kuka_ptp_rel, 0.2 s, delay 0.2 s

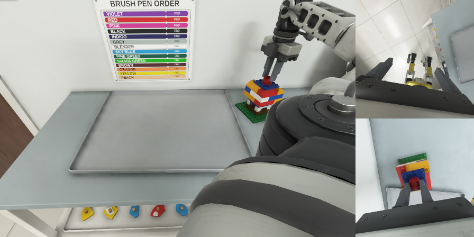R joints 84 108 -77 65 -91 97 81, 170 -721 159, 0 0 -100, -83 56 0, 25. L joints 152 31 -121 93 -40 97 -130, 375 153 386, 0 0 -100, 0 -100 0, 110. Torso joints 344. Base. Head -53 41. Camera 91 -68 446, 46 -61 -65, -80 -60 0

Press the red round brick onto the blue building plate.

R: PTP_REL {A1 -0.02, A2 -0.08, A3 -0.01, A4 -0.14, A5 -0.01, A6 0.03, A7 -0.07}
R: GRIP(40.2)
L: PTP_REL {A1 -0.02, A2 -0.06, A3 0.01, A4 -0.03, A5 0.01, A6 -0.01, A7 0.01}
